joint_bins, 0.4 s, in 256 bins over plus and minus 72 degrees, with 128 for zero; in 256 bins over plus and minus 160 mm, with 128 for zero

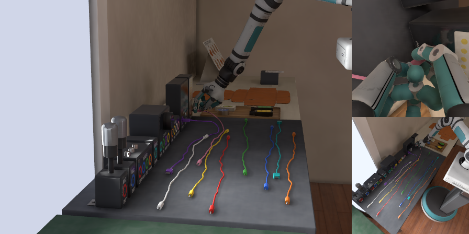R joints 32 69 82 -84 -18 129, 701 -303 36, 59 0 -81, 26 -95 18, 18, tips 0 14 125, 16 -5 146, 10 16 147, 15 -11 104, 22 8 80. Torso joints 813. Base. Camera 359 1984 519, 19 -96 -21, -98 -19 0

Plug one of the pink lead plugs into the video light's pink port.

128 128 127 126 128 131 42 128 128 128 128 128 128 128 128 128 128 128 128 128 128 128 128 128 128 128
